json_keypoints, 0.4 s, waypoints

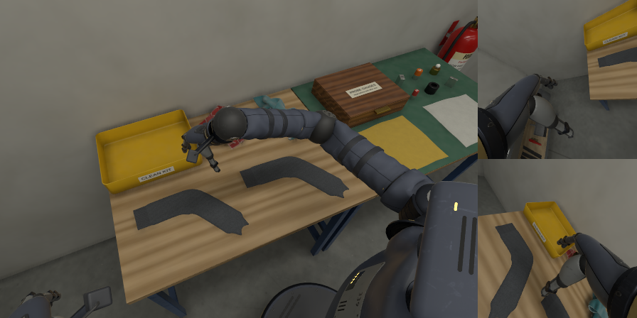R 608 -60 258, 0 0 -100, 100 0 0, 96, tips 15 -12 123, 23 106 124, 6 106 125, -10 40 66, -21 39 60. L 489 372 349, 0 0 -100, -100 0 0, 96, tips 15 12 123, 23 -106 124, 6 -106 125, -10 -40 67, -22 -39 60. Base. Camera 234 221 875, 38 -45 -81, -78 -63 -1
{"right": {"points": [608.5, -60.3, 378.0, 550.3, -60.3, 258.1, 666.3, -60.4, 257.9], "thumb": [15.0, -12.3, 123.0], "index": [23.3, 105.5, 124.3], "middle": [6.1, 106.3, 125.3], "ring": [-9.7, 40.2, 66.4], "little": [-20.9, 39.2, 60.0]}, "left": {"points": [489.2, 371.9, 468.9, 431.0, 371.7, 349.0, 547.0, 371.8, 348.8], "thumb": [15.1, 12.3, 123.0], "index": [23.2, -105.6, 124.3], "middle": [5.9, -106.2, 125.3], "ring": [-9.7, -40.1, 66.6], "little": [-21.7, -39.1, 60.0]}, "base": [0.0, 0.0, 0.000]}

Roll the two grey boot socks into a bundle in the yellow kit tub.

{"right": {"points": [608.0, -61.0, 377.8, 549.9, -61.0, 257.9, 665.9, -61.0, 257.8], "thumb": [14.9, -12.0, 123.1], "index": [23.1, 105.6, 124.3], "middle": [5.9, 106.3, 125.3], "ring": [-9.8, 40.5, 66.5], "little": [-21.3, 39.7, 60.7]}, "left": {"points": [488.6, 371.7, 469.1, 430.6, 371.7, 349.1, 546.6, 371.7, 349.1], "thumb": [15.1, 12.0, 123.1], "index": [23.1, -105.7, 124.2], "middle": [6.0, -106.2, 125.3], "ring": [-9.7, -40.7, 66.4], "little": [-21.2, -39.7, 60.7]}, "base": [0.0, 0.0, -0.201]}
